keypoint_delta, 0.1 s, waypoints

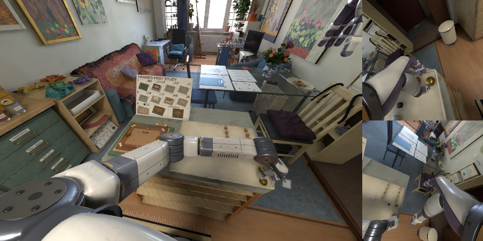R 373 56 339, 0 100 0, 42 0 91, 96, tips 15 -12 123, 21 106 124, 4 106 125, -13 107 122, -28 104 102. L 386 543 237, 0 100 0, -100 0 -9, 36, tips 15 -21 124, 24 -72 126, 7 -73 125, -10 -40 66, -22 -39 60. Base. Head 25 41. Camera 599, 0 66 75, 100 0 0

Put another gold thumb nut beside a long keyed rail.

R500500500 L500510500496500499504500501t500500500i500500500r500500500l500500500 B500500500 E499499
